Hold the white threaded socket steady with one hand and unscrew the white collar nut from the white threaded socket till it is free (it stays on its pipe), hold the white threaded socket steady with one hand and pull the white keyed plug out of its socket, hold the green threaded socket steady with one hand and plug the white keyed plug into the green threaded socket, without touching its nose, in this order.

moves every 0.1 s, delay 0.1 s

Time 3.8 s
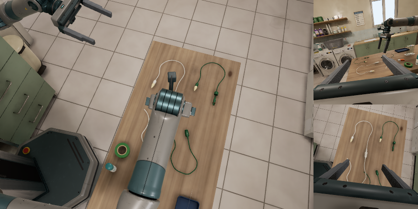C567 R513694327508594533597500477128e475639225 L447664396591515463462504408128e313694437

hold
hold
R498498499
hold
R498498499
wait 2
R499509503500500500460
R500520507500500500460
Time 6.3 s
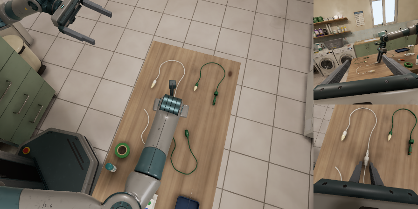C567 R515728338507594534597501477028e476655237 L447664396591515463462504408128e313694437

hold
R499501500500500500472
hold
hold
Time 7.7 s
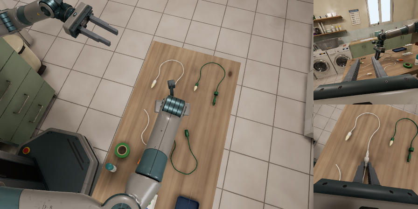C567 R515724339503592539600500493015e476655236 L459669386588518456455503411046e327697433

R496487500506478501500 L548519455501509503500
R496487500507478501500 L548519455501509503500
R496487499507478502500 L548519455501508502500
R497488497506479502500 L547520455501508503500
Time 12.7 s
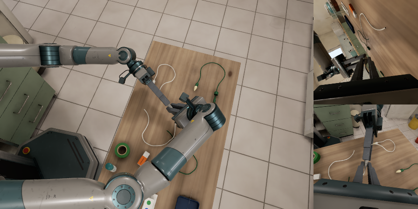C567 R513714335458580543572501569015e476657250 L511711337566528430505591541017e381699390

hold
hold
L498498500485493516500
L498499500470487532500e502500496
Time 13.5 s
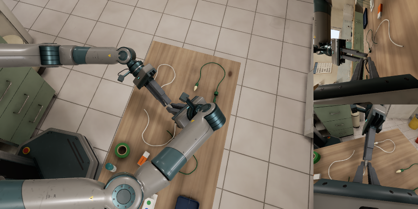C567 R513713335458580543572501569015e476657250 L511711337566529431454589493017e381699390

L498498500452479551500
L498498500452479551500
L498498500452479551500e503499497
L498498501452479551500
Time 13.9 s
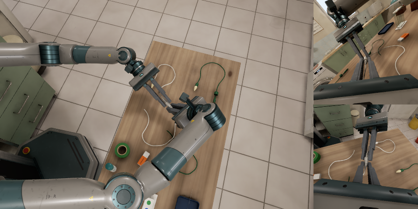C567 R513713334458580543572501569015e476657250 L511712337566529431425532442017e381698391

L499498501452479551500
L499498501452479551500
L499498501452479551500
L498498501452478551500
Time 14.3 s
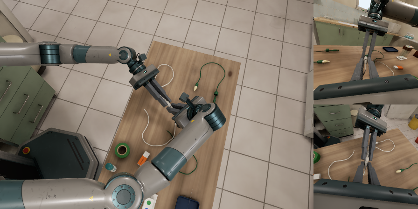C567 R513713335459580543572500569015e476657250 L511711337565529430445454430017e381698391

L498498501453478551500
L498498501453478551500
L499498501453479551500
L499498501455480548500
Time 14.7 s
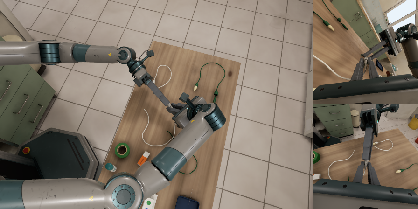C567 R513713335458580543572500569015e476657250 L510711337565529430502407463017e381697392

L499498501467485535500
Le501501497
hold
hold
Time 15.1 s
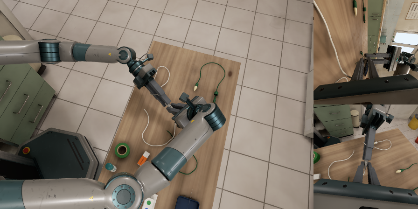C567 R513714335459580543572500569015e476657250 L510711337565528430540408500017e381696393

hold
hold
L499499501515506483510
L499499501530513467508
L498499499543518454500
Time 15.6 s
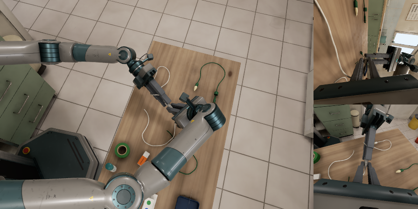C567 R513714335458580543572501569015e476657250 L511711338566528430537407498027e381697393

L498499499546520450500
L498499500547520449500
L498499500547521448500
L498499500548521448500
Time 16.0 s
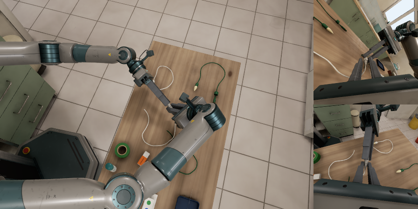C567 R513714334458580543572501569015e476657250 L511711337566529430482416449025e381698392

L498499500548521448500
L499498500548520448500
L499498500547521449500
L499498500547521449500
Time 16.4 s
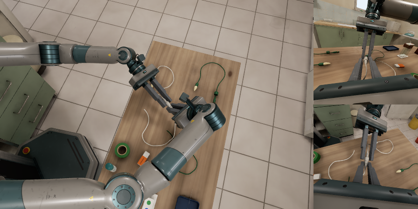C567 R513714335458580543572501569015e476657250 L511711337566529430433479428025e381698391

L498498501548521449500
L498499500548521448500
L498499500548521448500
L498499500547521448500
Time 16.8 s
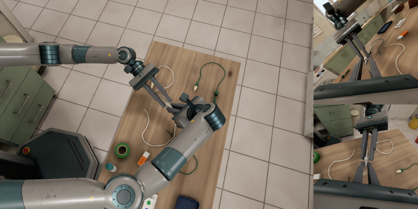C567 R513714335458580543572501569015e476657250 L511711338566529431429555456025e381699391

L499498500547521449500
L498498500548521449500
L499498500545519451500e502502494
L498498500533514465500
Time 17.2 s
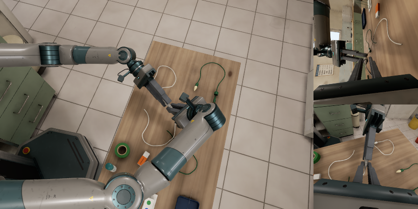C567 R513714335458580543572501569015e476657250 L511711337566529430472595512025e381699390

L498499500518508480500
hold
L498499500501501498475
L499499500500500500500
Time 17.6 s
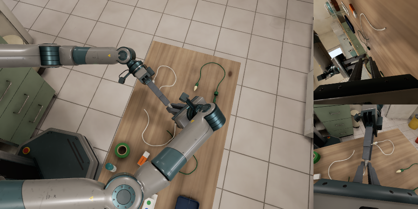C567 R513714335458580543572501569015e476657250 L511711337566528431504591541025e381700389

hold
hold
L498498500498499503500
L498498500485493516500
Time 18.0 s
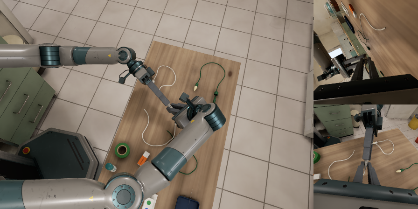C567 R513714334459580543573501569015e476657250 L511711337566528430504591541017e381700389

L498498500471487531500
L498499500461483542500
L498499500456481547500
L498498501455480548500
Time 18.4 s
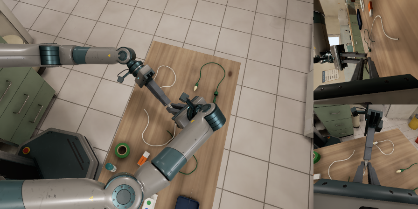C567 R513714334458580543572501569015e476657250 L511711337566529431469595509017e381699390

L499498500454480549500e503498497
L499498500454480549500
L499498500454480549500
L498498500454480549500
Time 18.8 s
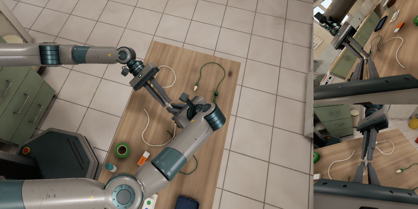C567 R513713335459580543572501569015e476657250 L511711338566529430429555455017e381699390

L498498501454480549500
L498498501454480549500
L499498501454480549500e502499497
L499498501454480549500
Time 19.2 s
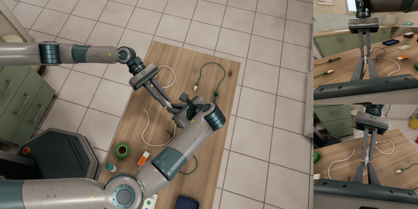C567 R513713335459580543572501569015e476657250 L510711338565529430432481429017e381698391

L499498500454479549500
L499498500455479549500
L499498501455479549500
L499498501454480549500
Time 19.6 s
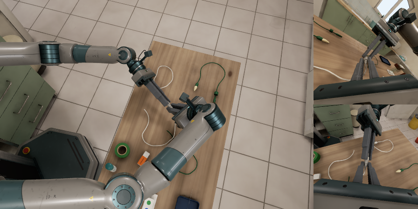C567 R513713335459580543572500569015e476657250 L510711337565529430477419446017e381698392

L499499501454480549500
L499499501454479549500
L499499501457480547500
L498499501469486534500e501499498
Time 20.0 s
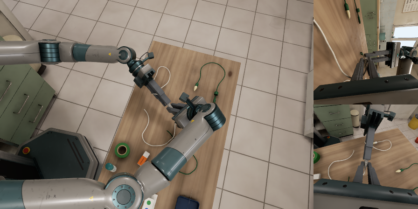C567 R513714335459580543573500569015e476657250 L510711338565528430536407496017e381697393

hold
hold
L499499500
L499499500500499500500
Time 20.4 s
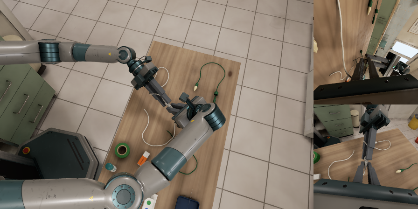C567 R513714335459580543573500569015e476657250 L510711338565528430555419519017e381697393

hold
hold
hold
L499499501515506484510
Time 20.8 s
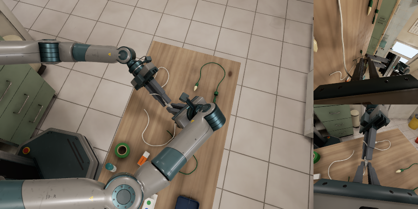C567 R513714335459580543572500569015e476657250 L510711338566528430555419519017e381697393

L499499501529512468508
L499499500541517456500
L498499499544519452500
L498498500545520451500
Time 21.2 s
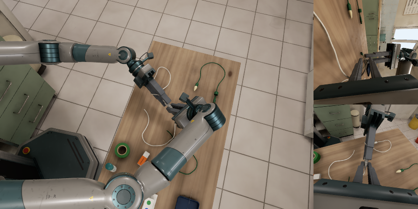C567 R513714334458580543572501569015e476657250 L511711338566528430525404485025e381697392

L498498500546520451500
L498498500546520450500
L498499500546520450500
L498499500545520451500
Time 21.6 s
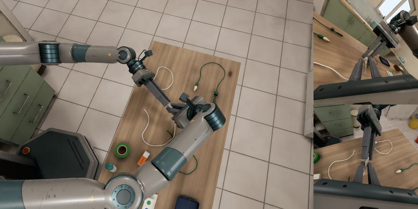C567 R513714335458580543572501569015e476657250 L510711338566529430466429439025e381698392

L499499500545520451500
L499498500546520451500
L499498501546520450500
L498498501546520450500
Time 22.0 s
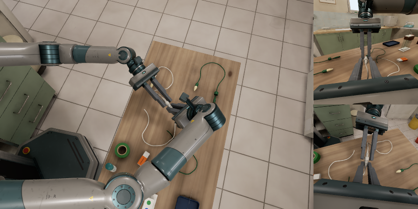C567 R513714335458580543572501569015e476657250 L511711338566529430428496431025e381698391

L498498501545520450500
L498498500546520451500
L498498500546520451500
L498499499546520451500
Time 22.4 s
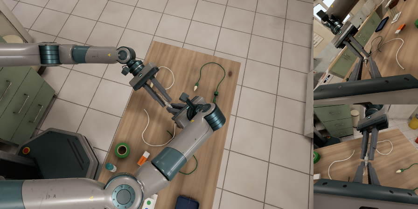C567 R513714335458580543572501569015e476657250 L510711338566529431434566465025e381699391

L498499500546520451500e502503493
L499499500546520451500
L499498500543519453500
L499498500531514466500
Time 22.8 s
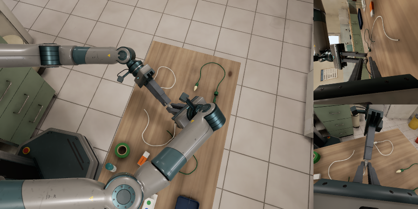C567 R513714335458580543572501569015e476657250 L510711338566529431480596521025e381700390

L498499500
hold
L498499500502501498475
hold
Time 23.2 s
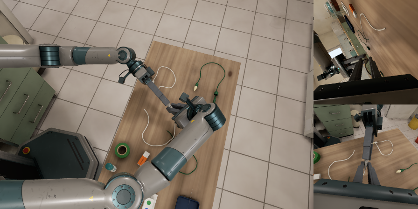C567 R513714335458580543572501569015e476657250 L510711338566529431504591541022e381700389

hold
hold
L498498500497499503500
L498498500485493516500
L498498500471487531500
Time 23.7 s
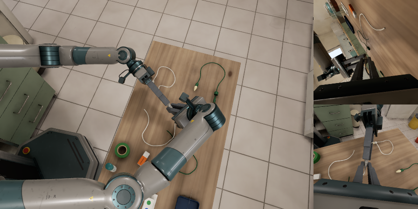C567 R513714335459580543573501569015e476657250 L510711338566529431504591541017e381700389

L498498500461483542500
L498498500456481547500
L499498500455480548500
L499498500454480549500
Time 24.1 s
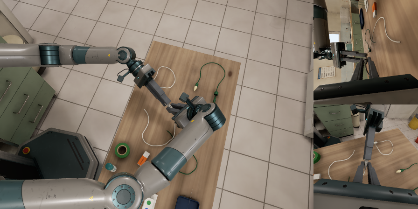C567 R513714335458580543572501569015e476657250 L510711338566529431462592503017e381699390

L498498501454480549500
L498498501454480549500e502500497
L498498501454479549500
L499498500454479549500
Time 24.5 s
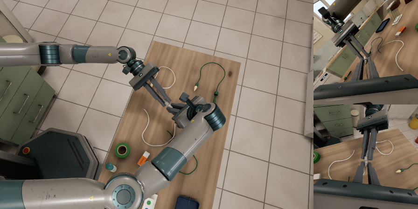C567 R513713335458580543572501569015e476657250 L510711338565529430426546451017e381698391

L499498500454479549500
L499498500454479549500
L499498501455479549500
L499499501455479549500
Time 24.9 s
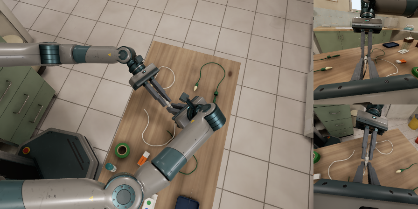C567 R513713335459580543572500569015e476657250 L510711338565529430436471429017e381699391

L499499501455480549500
L499499501454479549500
L499499501455479549500
L499499501455479549500
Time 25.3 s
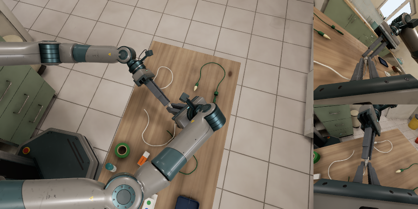C567 R513714335459580543572500569015e476657250 L510711338565528430484414451017e381698392

L499499501455480549500e502497499
L499499501457481547500
L499499501469486534500
L499499501483492519500
